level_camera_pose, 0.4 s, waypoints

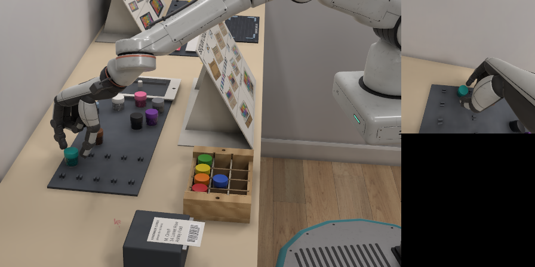R -282 808 1378, -12 99 -11, -86 -4 51, 23, tips 21 35 177, 22 98 178, 9 62 105, -14 57 94, -30 56 84. Base. Camera 859, 1 49 87, 100 -2 0
R429702594488599489414496551023t500500500i500500500m500500500r500500500l500500500 B500500500

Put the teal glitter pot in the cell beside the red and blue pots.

R429702595488599489414496551017t500505500i499496500
